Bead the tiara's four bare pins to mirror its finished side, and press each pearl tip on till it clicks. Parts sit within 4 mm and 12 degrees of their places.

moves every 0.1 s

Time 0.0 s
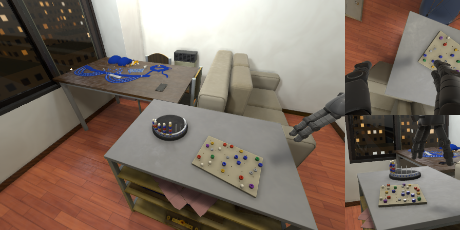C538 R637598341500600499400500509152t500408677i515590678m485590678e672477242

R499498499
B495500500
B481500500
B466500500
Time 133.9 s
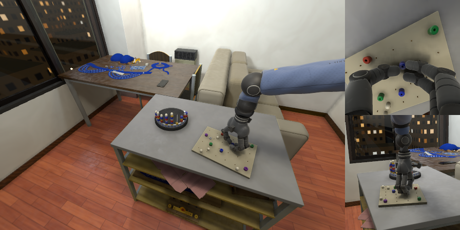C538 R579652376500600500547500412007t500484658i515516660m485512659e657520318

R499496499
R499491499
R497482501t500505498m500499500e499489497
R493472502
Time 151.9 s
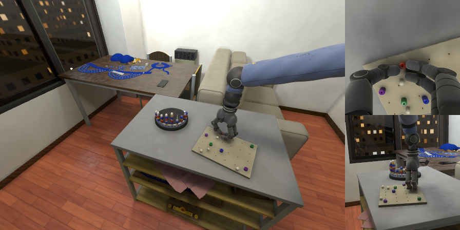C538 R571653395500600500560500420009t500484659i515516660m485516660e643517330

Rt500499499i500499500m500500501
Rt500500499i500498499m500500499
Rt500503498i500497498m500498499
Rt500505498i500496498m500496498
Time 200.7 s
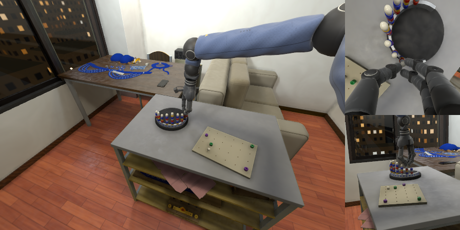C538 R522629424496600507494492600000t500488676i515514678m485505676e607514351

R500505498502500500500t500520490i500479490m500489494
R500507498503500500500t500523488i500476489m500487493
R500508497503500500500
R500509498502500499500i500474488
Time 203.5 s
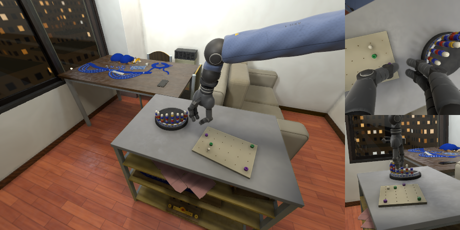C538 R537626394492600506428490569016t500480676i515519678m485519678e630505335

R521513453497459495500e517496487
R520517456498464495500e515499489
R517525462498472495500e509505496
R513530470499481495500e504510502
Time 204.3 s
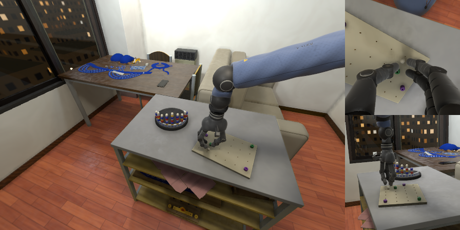C538 R548644371500600500401500514016t500480676i515519678m485519678e636508332

R499499499
R499499499
hold
hold
hold
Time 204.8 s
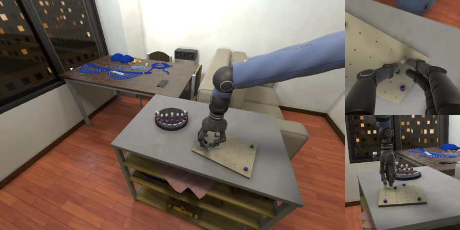C538 R548644371500600500401500514016t500480676i515519678m485519678e636508332

R499503500500498500500
R499508500500496500500
R499511500500496500500
R499511500
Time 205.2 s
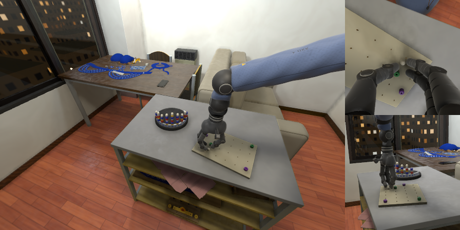C538 R548648371499600499400500510016t500480676i515519678m485519678e636511333

R499507500
hold
R499499499
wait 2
Rt500503500i500496500m500496500
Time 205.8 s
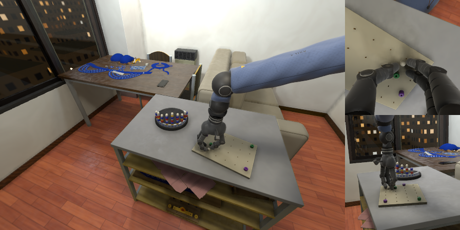C538 R548649371499600500400499510016t500480676i515519678m485519678e636512334

Ri500495500m500495500
Rt500504501
Rt500504501i500495500m500495500
Rt500504500i500495500m500495500
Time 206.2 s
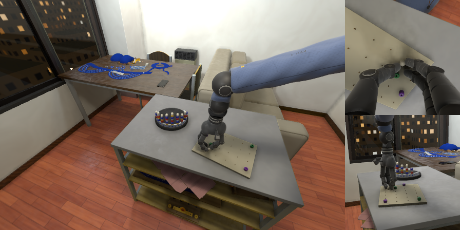C538 R548649371499600500400499510007t500484677i515514678m485513678e636512334

Rt500506500i500495500m500495500
Rt500501499i500500499m500495500
Rt500503499i500497499m500499500
Rt500505498i500495498m500498499
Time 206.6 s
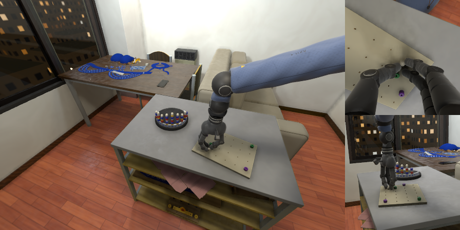C538 R548649371500600500400500510004t500485677i515514678m485509678e636512334

Rt500508497i500492498m500497498
Rt500508497i500492497
Rt500508497i500491497m500497499
Rm500498499
hold
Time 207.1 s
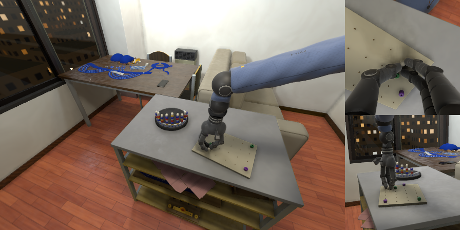C538 R548649371499600500400499510000t500487676i515513679m485505676e636512334

hold
R499494499
R499487499
R498474502e499484493
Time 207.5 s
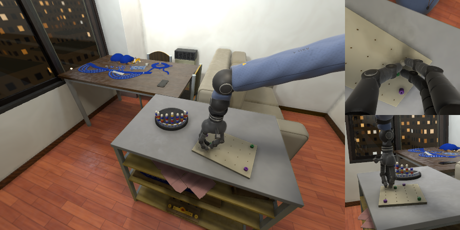C538 R548646371499600500400499510000t500488676i515514679m485505676e636511333

R496463506e496478492
R492457516500501500500e494478494
R489459528499502501500e489482499
R484467540499502502500e482489506
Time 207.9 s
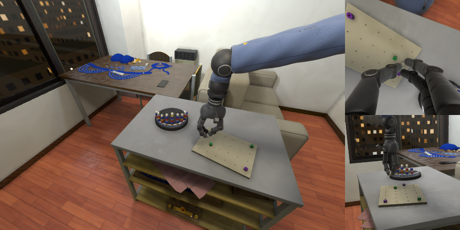C538 R545629381498600499401498511000t500488676i515514679m485505676e633501331

R481477546499502502500e477496513
R480485549500502501500e472500518
R480487551500503501500e470502520
R479489550500503502500e469504520
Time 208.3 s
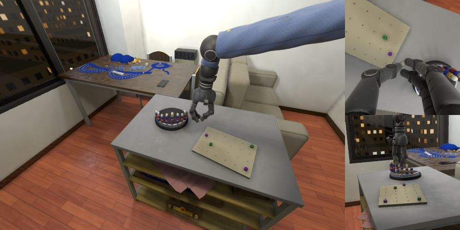C538 R537623402496600497401496515000t500488676i515514679m485505676e621499337

R480489549500503502500e469505519
R480490550501502502500e467507519
R479492550501502502500e464509520
R480498549501502501500e460511521
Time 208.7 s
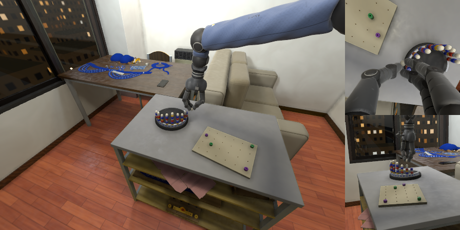C538 R528620423492600497402493518000t500488676i515514679m485505676e607501345

R481503545501502500500t500506498i500490496e460513520
R487511531
R493515515
R498511504
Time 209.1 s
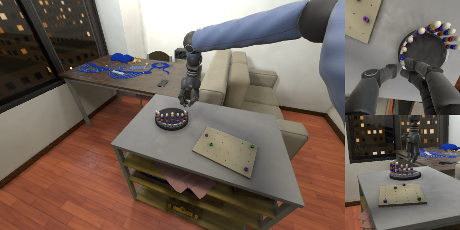C538 R524625434493600497402493520000t500488677i515514679m485505676e594506351

hold
R499500499
hold
hold
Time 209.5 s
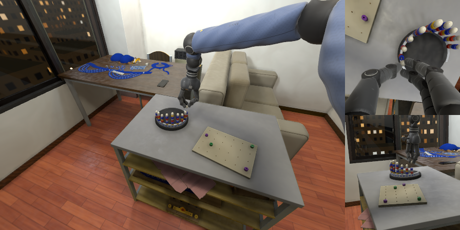C538 R524625435492600498402493520000t500488677i515514679m485505676e594507352

hold
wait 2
R500504497
R500509495
R500511496
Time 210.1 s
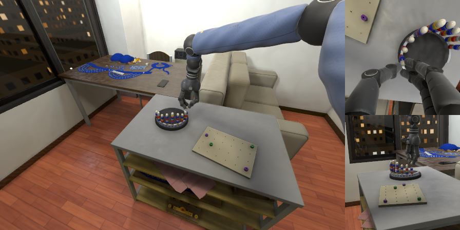C538 R524628434493600498402493520000t500488677i515514679m485505676e595508352

R499508498
R499505499
R499503499
R499502499
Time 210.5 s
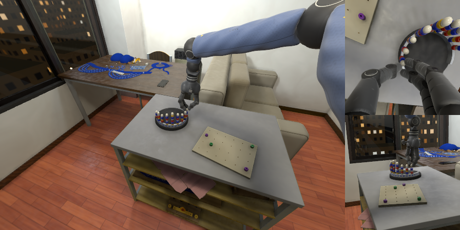C538 R524631434492600498402493520000t500488677i515514679m485505676e596510353

R499502499
R499501499
R499501499
hold
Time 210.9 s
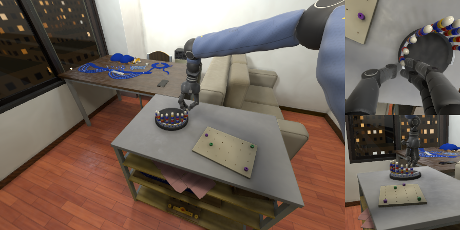C538 R524631434492600498402493520000t500488677i515514679m485505676e596511353

hold
R500503499501500501500t500512495i500484494m500495498
R500505499501500502500t500520490i500478490m500489495
R501506498501500503500t500523487i500475488m500487493
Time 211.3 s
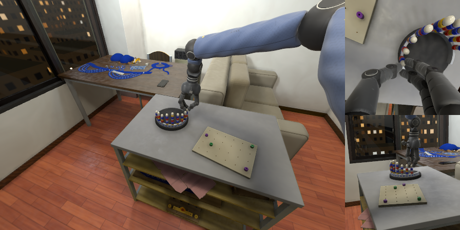C538 R525632434491600499402491520000t500489676i515514679m485502675e598511353

R500508498500500503500t500523488i500474487m500488494
R500509499500500503500t500521489i500473487m500490495
R500510499501500502500
R501511498501500502500t500523488i500475489
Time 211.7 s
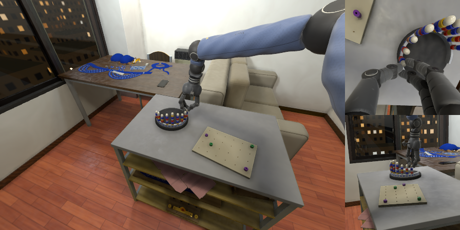C538 R525633434486599499403487520000t500490675i515515678m485500674e602514353

R501512498500500502500
R500513498500500502500
hold
hold
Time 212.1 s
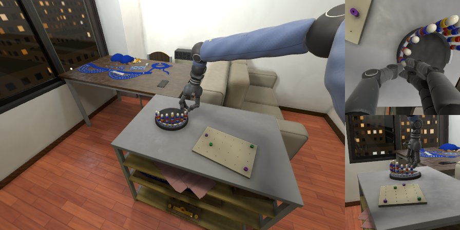C538 R525634434483599499403484520000t500491674i515516679m485500674e604516352

hold
hold
hold
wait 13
R499504499t500517492i500480493m500492497e497500501
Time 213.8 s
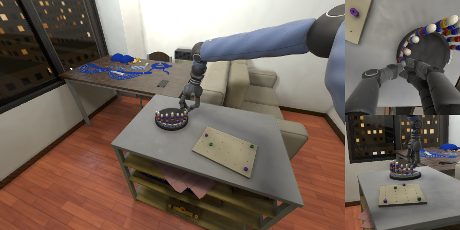C538 R525634434483599499403484520000t500491674i515516679m485500674e604516352

R498499499t500506498i500493498m500497499
R498497499t500499500i500501500m500501500
R497496498t500498500i500502500m500502500
Rt500498499i500503500m500503500
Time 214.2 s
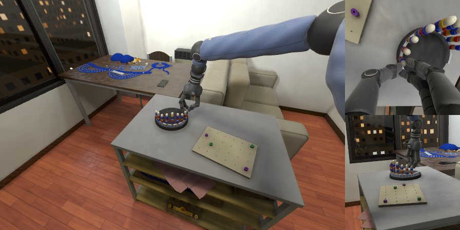C538 R525633434484599499403484519000t500488675i515517679m485501674e604514351

R498495498t500497499i500504500m500505500
R499489499t500486500i500511499m500516502
R500482499t500476501i500517499m500524503
R505472495t500481501i500512499m500525503
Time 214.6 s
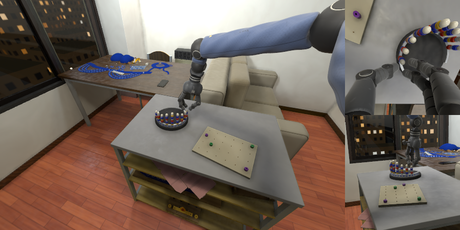C538 R525629434484599500403484519023t500475676i515526678m485515676e604512350

R512464491500500499500t500490501
R520460485500500497500m500509501e510474485
R526462480500500494500e509470483
R529467479500500493500e508472483
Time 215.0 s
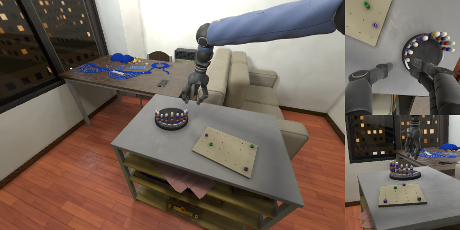C538 R533614428488599500403488520044t500465676i515533678m485532678e610500344

R527471480500500492500m500501500
R522477484499500492500
R514484488499500492500
R506492494
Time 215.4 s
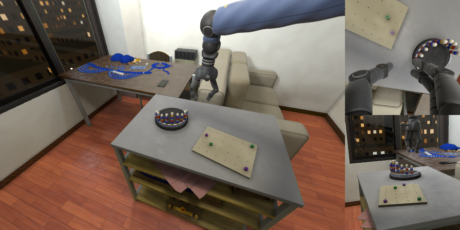C538 R543604422498600500402498519045t500465676i515533678m485532678e611491338

R502496498
hold
hold
hold
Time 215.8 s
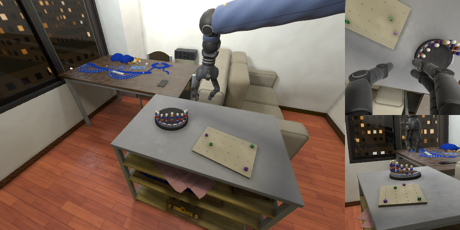C538 R544604421499600500402499519045t500465676i515533678m485532678e610490338

hold
hold
hold
hold
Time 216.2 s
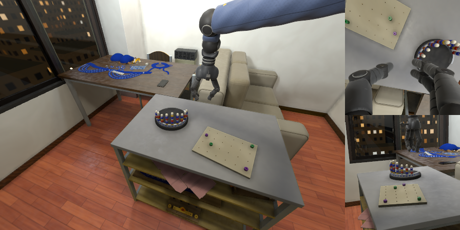C538 R544604421499600500402500519045t500465676i515533678m485532678e610490338

hold
hold
hold
hold
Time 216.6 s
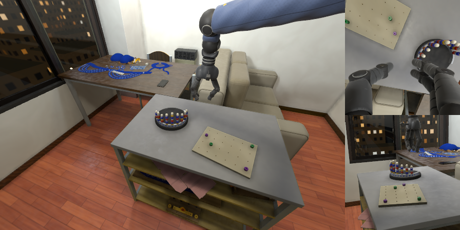C538 R544604421499600500402500519045t500465676i515533678m485532678e610490338

done
